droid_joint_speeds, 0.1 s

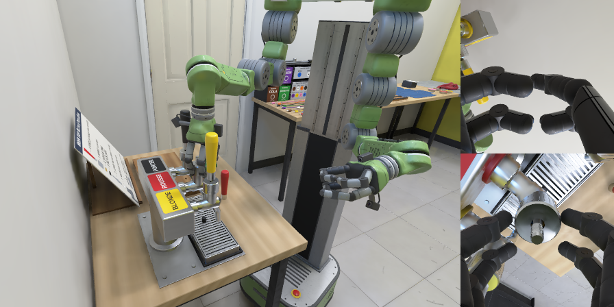R joints -17 19 63 21 133 130 -57, 591 -42 239, 0 0 -100, -89 -45 0, 45, tips 18 -31 146, 18 30 147, -18 30 146, -18 -30 146. L joints 40 -6 -10 126 93 -80 -151, 520 282 293, 92 -36 -16, 40 85 35, 0, tips 0 0 146, 18 -11 108, -18 -11 108, -18 11 108. Torso joints 835. Base. Camera 998 455 605, -64 -62 -45, -71 70 4

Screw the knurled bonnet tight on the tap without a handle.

[0.03, -0.14, 0.38, -0.35, 0.07, -0.12, -2.03, 0.64, 0.000, 0.000, 0.000, 0.000, 0.000, 0.000, 0.000, 0.000, 0.000, 0.000, 0.000, 0.000, 0.00, 0.00, 0.00, 0.00, 0.00, 0.00, 0.00, 1.00, 0.000, 0.000, 0.000, 0.000, 0.000, 0.000, 0.000, 0.000, 0.000, 0.000, 0.000, 0.000, 0.000, 0.000, 0.000, 0.00]
